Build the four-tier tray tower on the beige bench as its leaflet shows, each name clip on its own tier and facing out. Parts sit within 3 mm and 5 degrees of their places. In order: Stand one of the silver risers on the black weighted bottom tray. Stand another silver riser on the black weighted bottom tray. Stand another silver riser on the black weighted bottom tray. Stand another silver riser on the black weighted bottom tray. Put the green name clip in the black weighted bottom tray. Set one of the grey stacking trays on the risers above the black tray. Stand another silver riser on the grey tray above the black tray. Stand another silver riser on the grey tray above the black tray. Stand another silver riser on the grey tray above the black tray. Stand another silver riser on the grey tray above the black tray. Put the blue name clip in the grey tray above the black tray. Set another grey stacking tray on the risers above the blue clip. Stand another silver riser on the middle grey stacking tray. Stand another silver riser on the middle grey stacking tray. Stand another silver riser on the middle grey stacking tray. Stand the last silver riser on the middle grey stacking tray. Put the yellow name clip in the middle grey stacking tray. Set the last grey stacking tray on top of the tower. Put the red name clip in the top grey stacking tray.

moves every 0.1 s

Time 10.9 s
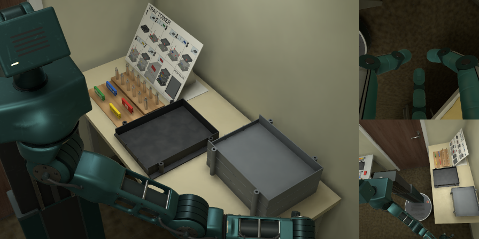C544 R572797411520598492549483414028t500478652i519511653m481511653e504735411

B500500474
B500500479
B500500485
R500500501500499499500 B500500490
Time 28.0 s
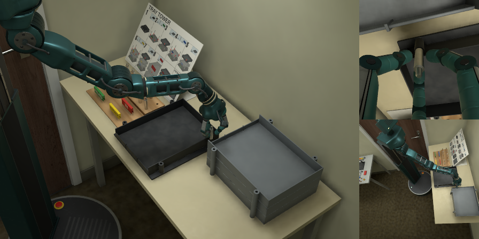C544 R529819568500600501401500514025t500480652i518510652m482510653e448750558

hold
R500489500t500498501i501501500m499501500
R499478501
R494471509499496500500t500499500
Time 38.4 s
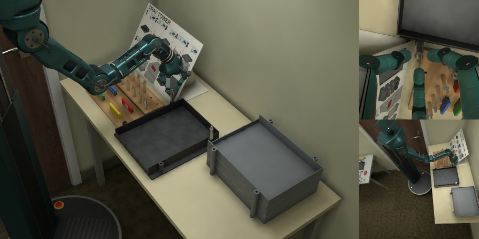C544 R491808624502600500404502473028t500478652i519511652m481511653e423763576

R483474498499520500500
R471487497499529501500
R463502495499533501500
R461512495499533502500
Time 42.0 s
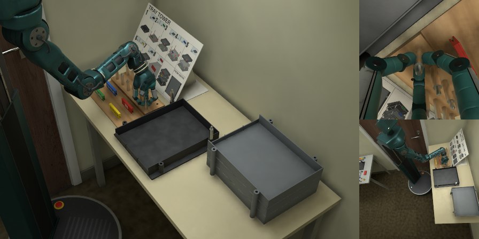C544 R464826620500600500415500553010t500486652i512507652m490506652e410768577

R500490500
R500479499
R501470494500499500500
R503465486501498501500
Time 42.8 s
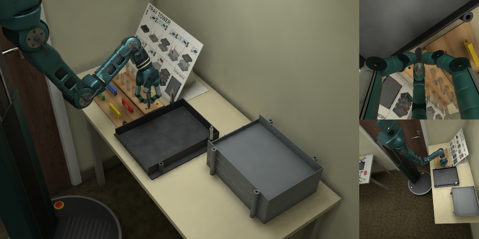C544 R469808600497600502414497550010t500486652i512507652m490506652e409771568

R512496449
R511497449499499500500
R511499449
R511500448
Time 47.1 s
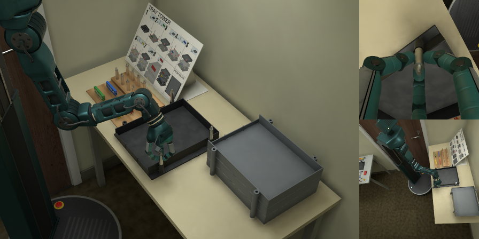C544 R482818536500600496415502553014t500484652i514508653m488507652e403776546

Rt500497499i502501499m498501499
Rt500496500i504502500m495503500
hold
Rm496502501
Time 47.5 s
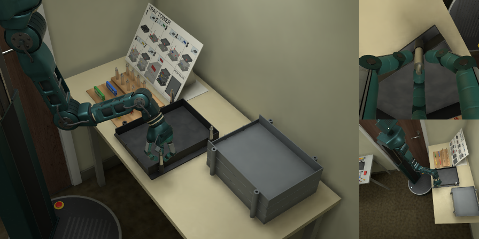C544 R482818536500600496415502553023t500480652i517510652m483510652e403776546

hold
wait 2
R500491500t500498500i502501500m498501500
R499481501
R499472508499500500500
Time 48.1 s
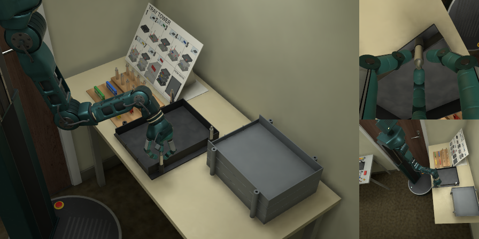C544 R482814536500600496415502553027t500478652i519511652m482511652e404776546

R497468518498501500500
R494476533498502501500
R491489545
R489497550
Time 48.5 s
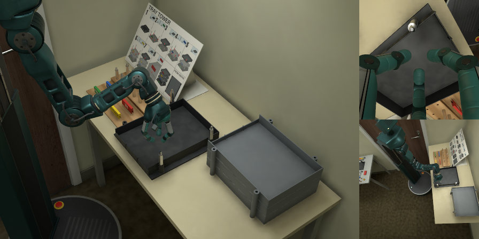C544 R479804550500600494416503555028t500478652i519511652m481511652e406775550

R488502550501500502500
R488505549
R488506549
R488507549502500501500
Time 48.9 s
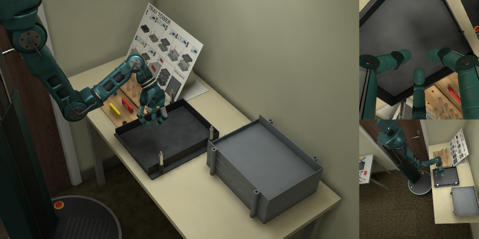C544 R474806572498600494416502555028t500478652i519511652m481511652e406774556

R488507550
R487507550502499501500
R486507549
R486507548502500500500
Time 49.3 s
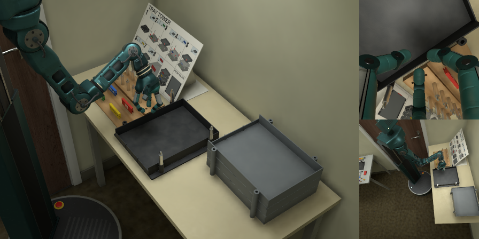C544 R468809594497600496416500554028t500478652i519511652m481511652e407773564

R486507549
R486507549502500500500
R486507548502499499500
R486507546502499499500
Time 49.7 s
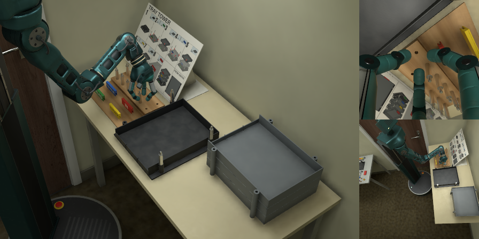C544 R461812615498600498416500554028t500478652i519511652m481511652e408769575

R487507542
R490506532502500499500
R493504522
R497502511
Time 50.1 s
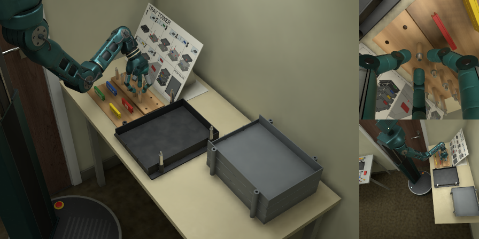C544 R457815630500600500416500554028t500478652i519511652m481511652e408765583

hold
hold
R501506499
R501513500
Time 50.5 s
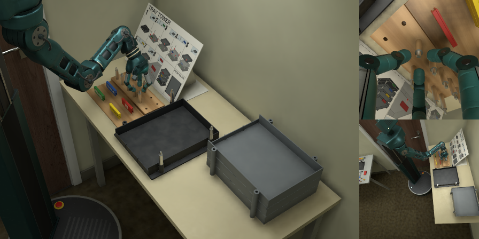C544 R457816631500600500416500554028t500478652i519511652m481511652e408765584

R501519500
R501520500
R500518500
R500514500
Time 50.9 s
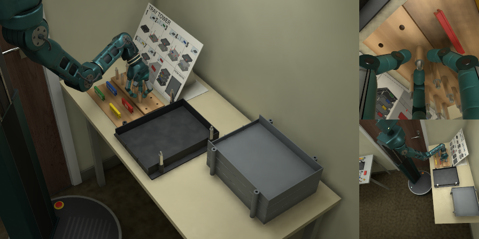C544 R457824631500600500416500554028t500478652i519511652m481511652e409765584

R499508499
hold
hold
hold
R500500500t500502500i498499500m502499500
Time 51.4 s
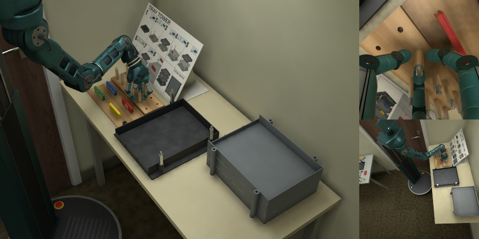C544 R457826631500600500416500554028t500478652i519511652m481511652e408765583

Rt500504500i496498500m504498500
Rm504498500
Rt500504500i496498500m504497500
Rt500504501i496498500m504497500
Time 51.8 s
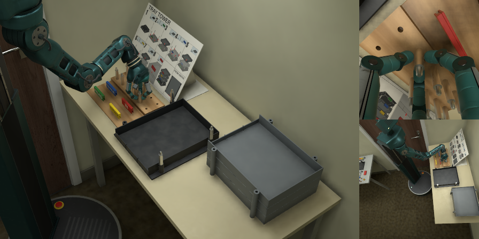C544 R457826631500600500416500554018t500483652i515509652m485508653e408765583

Rt500504501i496498500m505497500
Rt500505500i496497500m505497500
Rt500506500i495497500m503499500
Rt500504498i495497497m505497497
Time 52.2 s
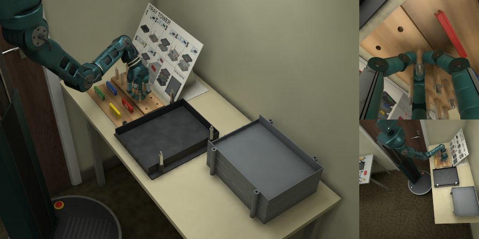C544 R457826631500600500416500554012t500486654i512507654m488507654e408765583

Rt500508495i489494493m511493493
Rt500511493i485492490m516491490
Rt500509495i489494493m512493493
hold
Ri489494494
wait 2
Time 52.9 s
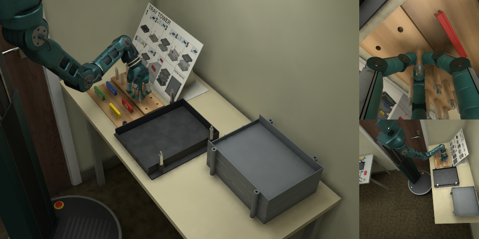C544 R457826631500600500416500554010t500487652i512507652m489506652e408765583

R500489500
R500477499500499500500
R499466495
R497462488501499500500
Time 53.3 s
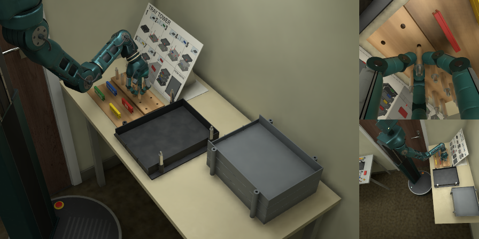C544 R457817630500600500415500553010t500487652i512507652m489506652e408766583

R492469472501497500500i488493493m512493492
R487481457500496500500t500510495i486492492m514492491
R484491448500496500500t500511494i485492491m515491490
R483498447500497500500t500512494i484491490m516491490
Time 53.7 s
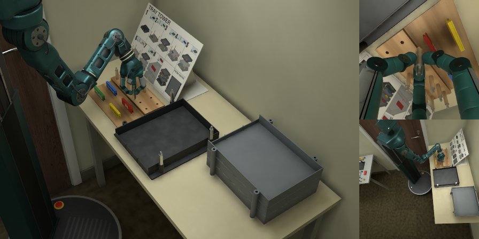C544 R452808613500600502413499549010t500487652i512507652m489506652e402773569

R483502449499497500500
R485505453499497500500
R488507464499497501500
R492507477498498501500
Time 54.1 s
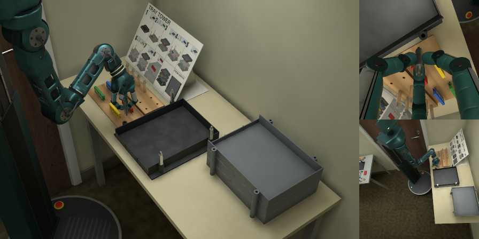C544 R445809593500600502411499545009t500487652i512507652m489506652e392777553

R496504489
hold
R500500500
hold
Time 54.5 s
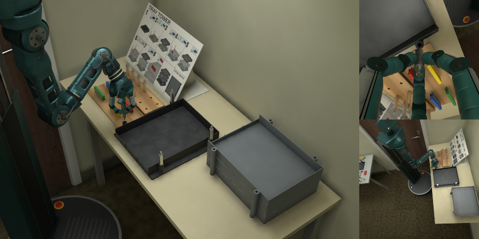C544 R444811591500600500410500544009t500487652i512507652m489506652e390777551

hold
R500502500500499500500
R500504500500498500500
R500504500500498500500
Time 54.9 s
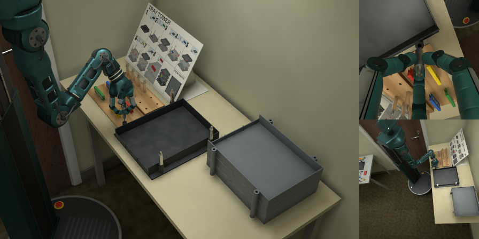C544 R444811591500600500410500543009t500487652i512507652m489506652e390777550

R500504501500498500500
R500504501500497500500
R499504500
R499504500500499500500
